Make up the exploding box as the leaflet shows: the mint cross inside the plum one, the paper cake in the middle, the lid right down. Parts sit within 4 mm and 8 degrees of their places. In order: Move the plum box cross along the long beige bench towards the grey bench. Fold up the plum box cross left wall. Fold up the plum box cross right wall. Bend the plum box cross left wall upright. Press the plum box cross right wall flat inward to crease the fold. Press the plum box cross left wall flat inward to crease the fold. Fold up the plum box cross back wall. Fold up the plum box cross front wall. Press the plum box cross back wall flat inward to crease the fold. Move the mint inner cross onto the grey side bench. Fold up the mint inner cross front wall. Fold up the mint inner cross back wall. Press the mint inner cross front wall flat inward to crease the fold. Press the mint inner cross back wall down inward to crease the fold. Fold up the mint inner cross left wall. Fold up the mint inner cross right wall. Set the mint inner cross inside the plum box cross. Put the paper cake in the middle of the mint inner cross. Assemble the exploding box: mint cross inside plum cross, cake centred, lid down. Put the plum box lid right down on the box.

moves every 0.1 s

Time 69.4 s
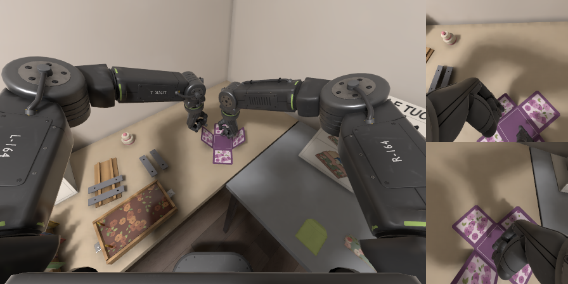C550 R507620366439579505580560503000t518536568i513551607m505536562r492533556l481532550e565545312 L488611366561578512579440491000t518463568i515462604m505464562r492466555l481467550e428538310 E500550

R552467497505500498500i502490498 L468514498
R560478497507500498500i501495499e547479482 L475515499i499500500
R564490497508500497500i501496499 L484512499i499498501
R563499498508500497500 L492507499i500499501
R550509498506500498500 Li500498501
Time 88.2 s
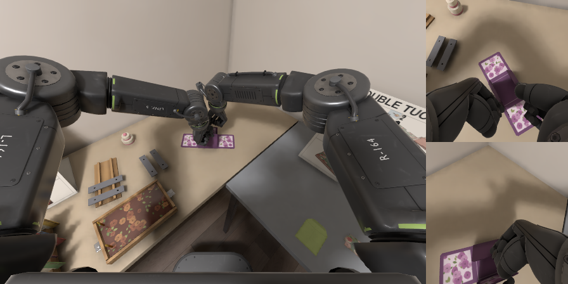C550 R493614370450584480562551560000t518537568i515539604m505536562r492533556l481532550e554544313 L497615355569569524571429500000t518463568i515463603m505464562r492466555l481467550e425538309 E500550

hold
hold
R500499501 L500499497500501501500
R500499505 L500498494500502502500
R501498514 L500497488500505504500
R501495521 L499494484500507506500
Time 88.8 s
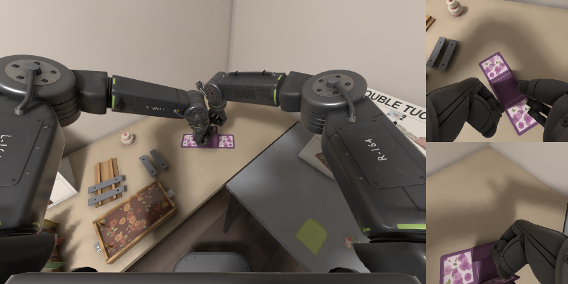C550 R493614371450584480562551560000t518537568i515539604m505536562r492533556l481532550e553545314 L497615354568570523572430498000t518463568i515463603m505464562r492466555l481467550e425537309 E500550

R501487517 L495487487500508507500
R502481507500502501500 L489480494499508507500
R506483491499513504500 L481482507499506506500
R511491479497524506500e525484498 L476490517
R510503477497524506500e524490498 L480502519
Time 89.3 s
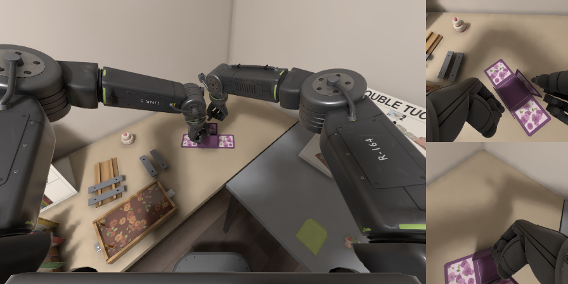C550 R494609374446583484566553553000t518537568i515539604m505536562r492533556l481532550e554544313 L492610353564575516577437492000t518463568i515463603m505464562r492466555l481467550e423533308 E500550

R507511483 L488510514
R503513492 L495513506
R501512499 L498512499
R501507505 L499508492
R501504509 L500504487e498498499
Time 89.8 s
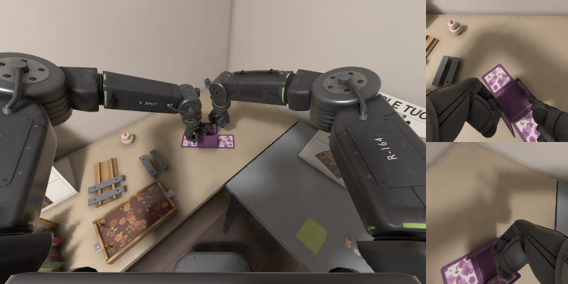C550 R496613371442581490571556542000t518537568i515539604m505536562r492533556l481532550e557544313 L489614356563576516577437492000t518463568i515463603m505464562r492466555l481467550e422536308 E500550

R501502513 L500502484e497495498
R501501514 L500501484
R501501511 L500501487
R501500505
R500494499 L500494498
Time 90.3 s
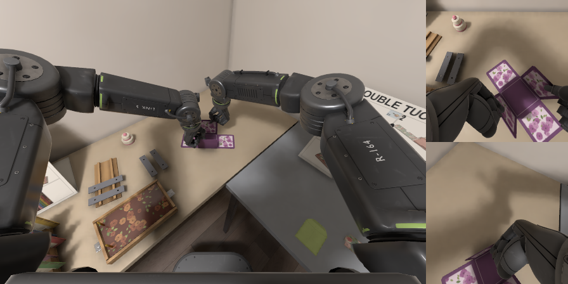C550 R496614375442581490571557542000t518537568i515539604m505536562r492533556l481532550e554547314 L489615351563576516577437492000t518463568i515463603m505464562r492466555l481467550e421535307 E500550

R500487495 L500488502
R500481492 L500481506
R502478489500502500500 L499478510
R510482486500509500500 L490482517500501501500
R520489483500518500500 L478489525500503504500
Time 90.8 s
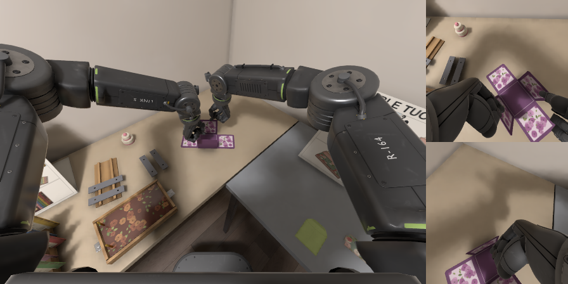C550 R497608373441581492572556541000t518537568i515539604m505536562r492533556l481532550e557542313 L488609354563576516577437492000t518463568i515463603m505464562r492466555l481467550e421533307 E500550

R530496481500528500500e528483494 L462496534500504506500
R531502479498535501500e525485494 L448503538498505506500
R513515483493530501500 L438515534493504501500
R489529488488521502500 L434527524487503496500
R469539494488511502500 L443537514487502493500
